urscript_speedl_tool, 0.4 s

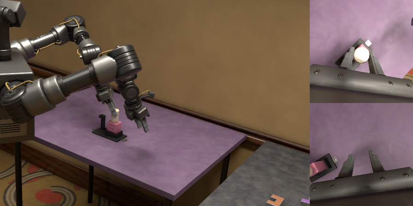R 16 783 1729, 34 90 28, 63 0 -78, 38. L -115 782 1872, 46 89 1, 2 0 -100, 35. Base. Camera 908, 3 36 93, 100 -9 0

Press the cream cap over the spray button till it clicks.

speedl(in_tool([0.000, 0.000, 0.000, 0.00, 0.00, 0.00]), a=5) # right
rq_move(166) # right
speedl(in_tool([-0.020, -0.001, 0.034, 0.00, 0.00, 0.00]), a=5) # left
rq_move(255) # left
set_base([0.000, 0.000, 0.000])
